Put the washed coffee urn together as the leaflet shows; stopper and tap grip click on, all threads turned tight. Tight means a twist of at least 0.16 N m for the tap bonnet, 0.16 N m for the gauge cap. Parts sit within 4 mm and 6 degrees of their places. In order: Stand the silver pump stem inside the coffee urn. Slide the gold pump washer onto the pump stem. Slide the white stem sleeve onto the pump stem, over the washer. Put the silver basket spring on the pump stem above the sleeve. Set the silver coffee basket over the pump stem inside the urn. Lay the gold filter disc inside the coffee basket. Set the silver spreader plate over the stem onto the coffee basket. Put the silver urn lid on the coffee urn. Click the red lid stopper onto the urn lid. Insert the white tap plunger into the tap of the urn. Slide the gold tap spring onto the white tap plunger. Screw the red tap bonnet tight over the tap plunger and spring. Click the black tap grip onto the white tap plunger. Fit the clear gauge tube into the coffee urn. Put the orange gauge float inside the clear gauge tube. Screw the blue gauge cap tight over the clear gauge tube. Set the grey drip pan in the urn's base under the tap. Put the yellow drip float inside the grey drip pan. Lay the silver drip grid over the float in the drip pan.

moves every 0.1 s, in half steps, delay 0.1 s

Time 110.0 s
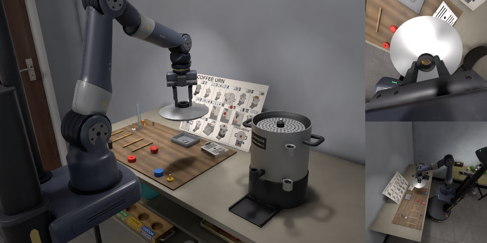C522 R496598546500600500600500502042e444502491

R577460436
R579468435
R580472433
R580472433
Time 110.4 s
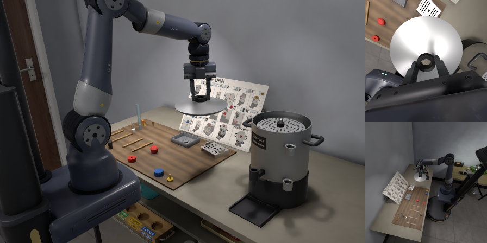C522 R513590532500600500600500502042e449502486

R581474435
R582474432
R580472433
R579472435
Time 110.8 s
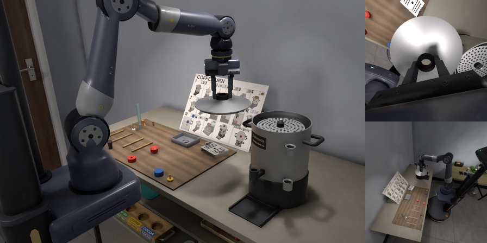C522 R529585519500600500600500502042e454503485

R579472435
R580472433
R578476433
R571490439500502500500
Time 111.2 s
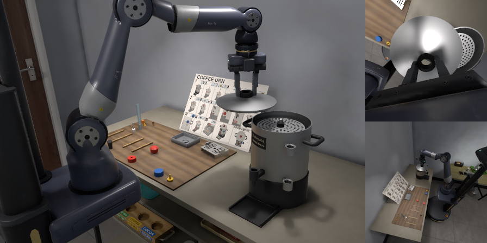C522 R546579505500600500600500502042e465507482

R563506447
R537524468
R515532486
R501522498
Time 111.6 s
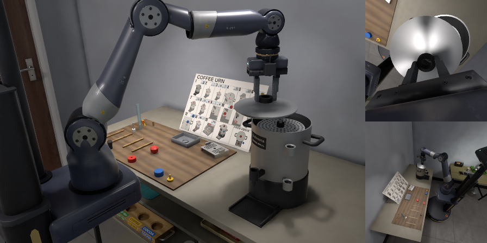C522 R558582495500600500600500502042e475513479

hold
hold
hold
R498498499
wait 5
R496498501
hold
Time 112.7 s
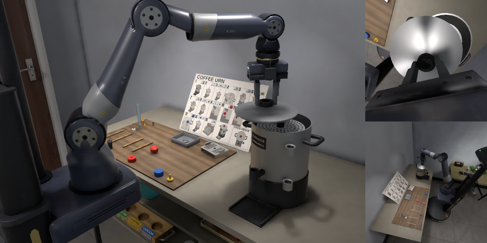C522 R558584495500600500600500502042e476513479

hold
hold
R523500501
R548502501
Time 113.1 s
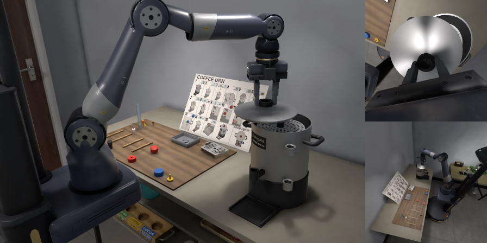C522 R558584495500600500600500502042e476513479

R555508499
R549508498
R529512499
R512516499
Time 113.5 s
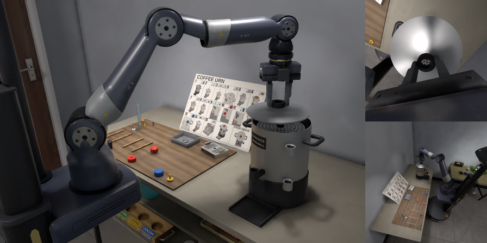C522 R570586496500600500600500502042e487523481

R502518500
R500520500
R498520499
R498518499
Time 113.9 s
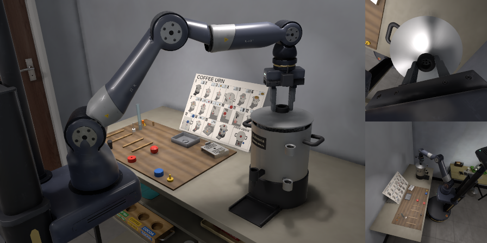C522 R571591496500600500600500502042e488524481

R498510499
hold
hold
R498498500498500500518
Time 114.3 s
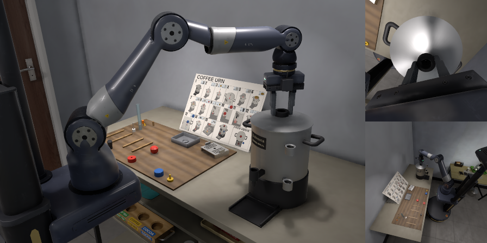C522 R571593496500600500600500501042e488524481

hold
R498500499
hold
hold
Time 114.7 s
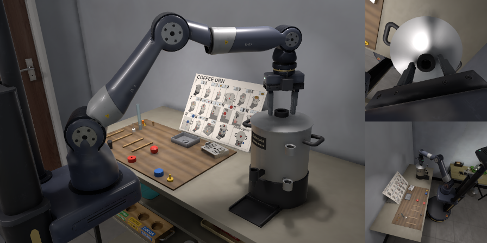C522 R571593496500600500600500501060e488524481

hold
R498468500
R496438501
R479438514
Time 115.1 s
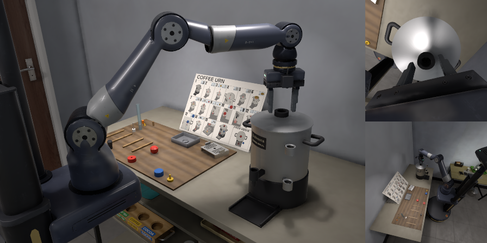C522 R571589496500600499600500502060e488524481

R458460529500500498500
R438496542
R424526552
R417540556
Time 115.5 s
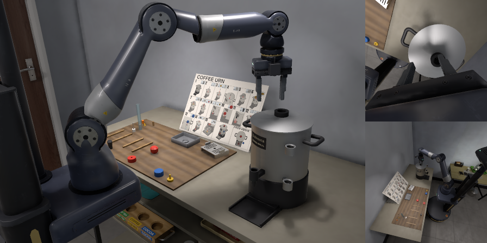C522 R558585504501600499600499502060e477515483

R415542556
R417542556
R417542556
R419540555
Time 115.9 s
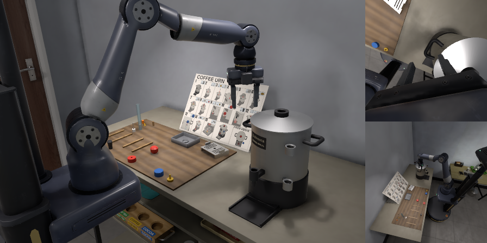C522 R540595517501600499600499501060e466509487

R419540555
R419542555502498501500
R421540555
R419542555
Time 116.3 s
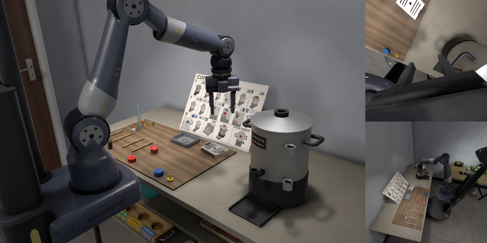C522 R525603528500600500600500502060e460507490

R417542556
R419540555
R419542555
R419542555
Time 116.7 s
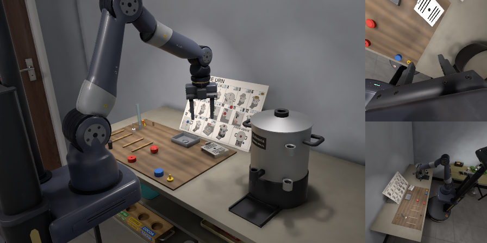C522 R505613542500600500600500502060e454506496

R419542557
R421542555502500500500
R419544555
R421540555
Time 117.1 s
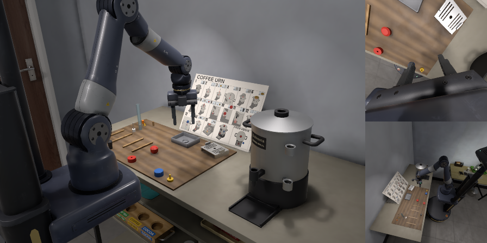C522 R490622553501600500600499502060e451507502

R419540555
R419542555
R423542554
R423544554
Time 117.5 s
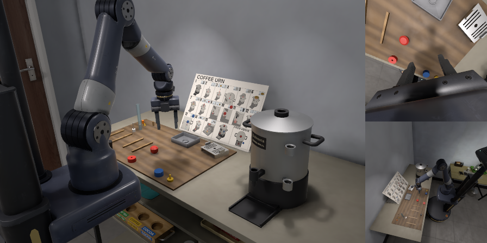C522 R470633567501600500600499502060e445512515

R426550551
R442560539
R457572527
R481562513
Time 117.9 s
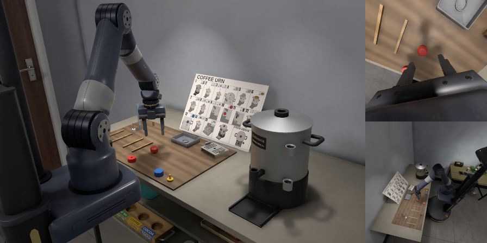C522 R457644576501600500600499502060e442517525

R495546503
R500524498
hold
hold
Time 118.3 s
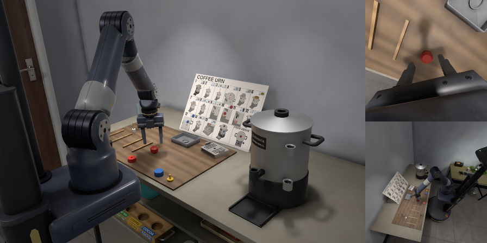C522 R456653577501600500600499502060e442524532

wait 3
R501500498
R503498497
R503498497
hold
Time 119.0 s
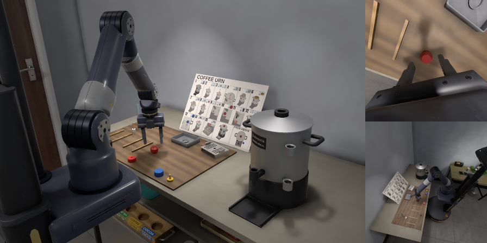C522 R456652577501600500600499502060e442524532

hold
R500522498
R500544498500502502500
R500544498
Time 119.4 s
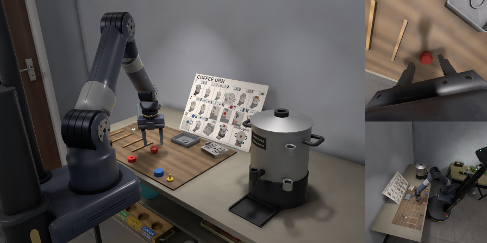C522 R456658577500600500600500501060e443527534

R502530500
R500516498
hold
hold
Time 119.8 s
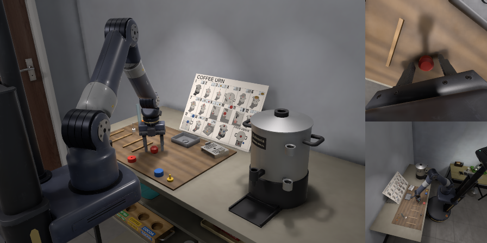C522 R456662577500600500600500501060e444530537

R501498498500500500460
R501498498500500500460
R500498498500500500460
R500498498500500500460
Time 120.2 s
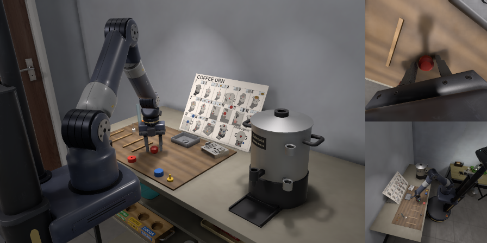C522 R456662577500600500600500501039e444530537

R500498498500500500461
hold
hold
hold
R508470492
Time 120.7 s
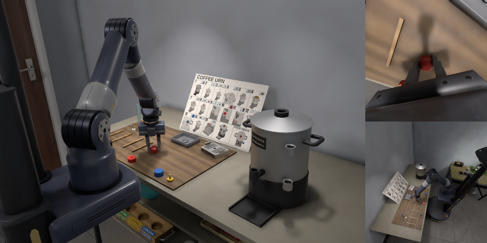C522 R456662577500600500600500501034e444530537

R519442485
R544432469
R567440453
R581440443
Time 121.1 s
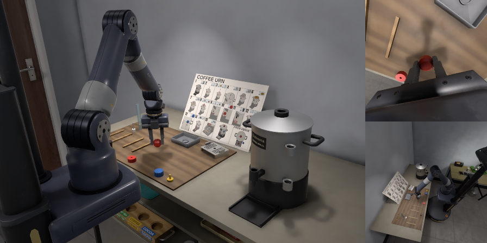C522 R465649571500600500600500501034e447520526

R579442443
R581440443
R579442443
R579444443
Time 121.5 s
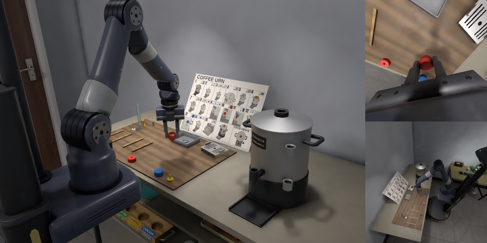C522 R483636559499600500600501501034e453513513

R577444444
R579442443
R579442445
R579442445
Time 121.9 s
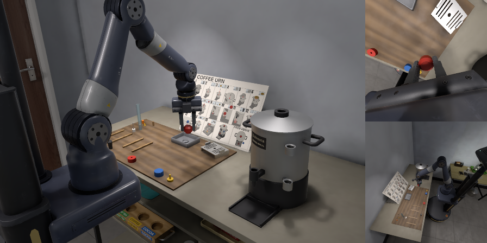C522 R498625548499600500600501501034e455509504

R579444445500500498500
R579442445
R577444446
R579442443
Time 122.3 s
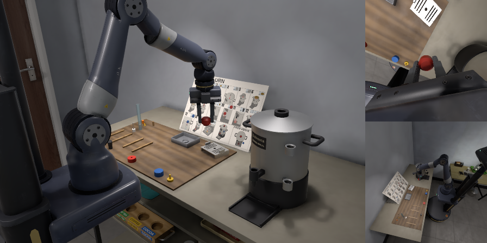C522 R515613536500600501600500501034e458507495

R579442443
R577442446
R579444445
R579444445
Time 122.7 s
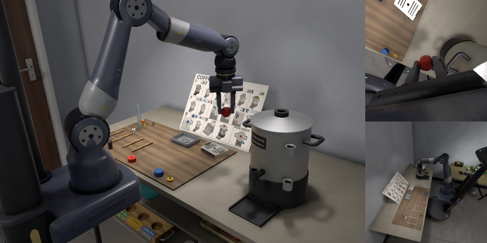C522 R534599523500600501600500501034e464508489

R581442443
R579442443
R579444445
R579442445
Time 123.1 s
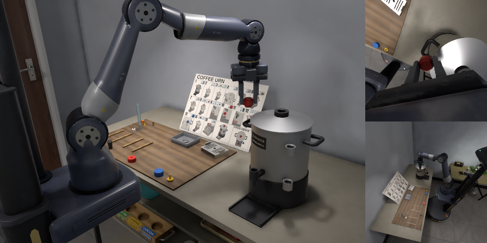C522 R550588512500600501600500501034e470511486

R579444445
R575458446
R569474452
R542506469
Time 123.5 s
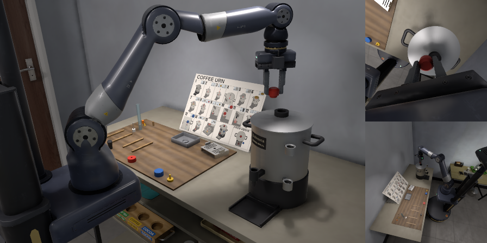C522 R568577499500600501600500502034e486522482

R517528485
R503524497
hold
hold
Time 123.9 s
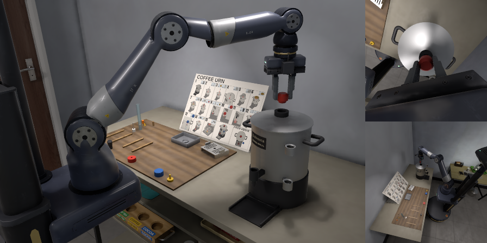C522 R571581497500600500600500501034e488524482

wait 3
R496500501
R494500501
hold
hold
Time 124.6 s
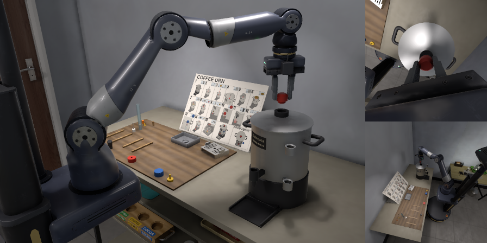C522 R571581498500600500600500501034e487523482

hold
R498514492
R496530484
R497534486
R499526494
